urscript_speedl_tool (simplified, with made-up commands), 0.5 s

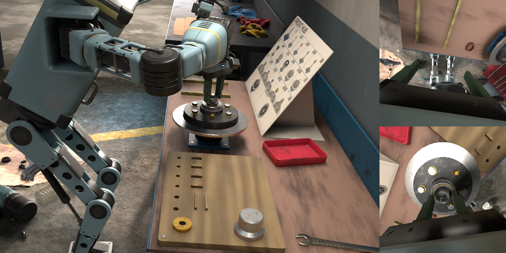R 110 519 1261, 0 100 0, -69 0 -73, 42. L 57 444 1700, -24 93 -28, 6 -27 -96, 110. Base. Camera 654, 3 45 89, 100 -7 0

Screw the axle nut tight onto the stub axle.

right: speedl(in_tool([-0.001, 0.000, -0.001, 0.01, 0.00, -1.96]), a=5)
right: rq_move(157)
left: speedl(in_tool([0.000, 0.000, 0.000, 0.00, 0.00, 0.00]), a=5)
left: rq_move(0)
set_base([0.000, 0.000, 0.000])
